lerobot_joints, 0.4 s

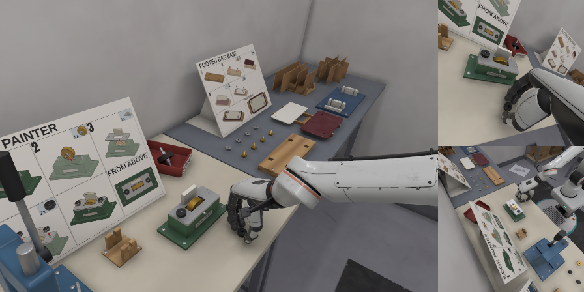R joints 3 -3 126 -38 29 38, 575 -52 21, 0 0 -100, 92 -40 0, 29, tips 21 40 176, 34 89 178, 9 91 177, -14 57 94, -30 55 84. Torso joints 328. Camera 283 455 643, 52 -66 -54, -75 -66 8
{"j1.pos": 2.8, "j2.pos": -3.3, "j3.pos": 126.3, "j4.pos": -37.9, "j5.pos": 28.9, "j6.pos": 37.7, "grip.pos": 22, "thumb_x.pos": 21.5, "thumb_y.pos": 39.6, "thumb_z.pos": 176.4, "index_x.pos": 34.0, "index_y.pos": 89.3, "index_z.pos": 178.3, "middle_x.pos": 9.3, "middle_y.pos": 91.3, "middle_z.pos": 177.5, "ring_x.pos": -14.0, "ring_y.pos": 57.3, "ring_z.pos": 93.8, "little_x.pos": -30.4, "little_y.pos": 55.4, "little_z.pos": 84.4, "t1.pos": 327.6}

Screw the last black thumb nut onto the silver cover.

{"j1.pos": 2.9, "j2.pos": -3.1, "j3.pos": 126.3, "j4.pos": -37.7, "j5.pos": 29.0, "j6.pos": 37.4, "grip.pos": 13, "thumb_x.pos": 21.6, "thumb_y.pos": 45.7, "thumb_z.pos": 176.5, "index_x.pos": 34.0, "index_y.pos": 82.0, "index_z.pos": 177.9, "middle_x.pos": 9.3, "middle_y.pos": 84.7, "middle_z.pos": 177.5, "ring_x.pos": -14.0, "ring_y.pos": 57.3, "ring_z.pos": 93.9, "little_x.pos": -30.1, "little_y.pos": 55.4, "little_z.pos": 84.3, "t1.pos": 327.5}
